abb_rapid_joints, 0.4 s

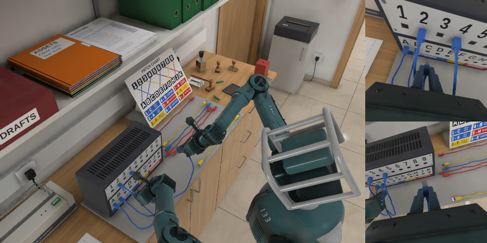R joints 132 55 -119 132 -110 82 95, 454 -251 223, 62 -23 -75, -34 -94 0, 14. L joints 106 4 -117 84 -113 50 77, 584 -70 111, 62 -20 -76, -32 -95 -1, 14. Torso joints 404. Base. Camera 232 603 1150, 18 -73 -66, -97 -24 0
T_ROB_R: MoveAbsJ [131.9,55.1,-118.7,131.7,-110.4,82.4,95.4], vmax, fine, tool0;
T_ROB_R: g_MoveTo 13.7;
T_ROB_L: MoveAbsJ [106.3,3.8,-117.0,83.8,-113.0,49.7,76.7], vmax, fine, tool0;
T_ROB_L: g_MoveTo 13.7;
Set_torso [403.9];
Set_base [0.0,0.0,0.0];

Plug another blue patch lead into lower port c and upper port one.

T_ROB_R: MoveAbsJ [130.2,54.3,-119.1,131.8,-112.0,81.7,96.8], vmax, fine, tool0;
T_ROB_R: g_MoveTo 0.0;
T_ROB_L: MoveAbsJ [101.6,1.1,-117.6,75.0,-112.0,46.8,71.6], vmax, fine, tool0;
T_ROB_L: g_MoveTo 0.0;
Set_base [0.1,-0.2,0.0];
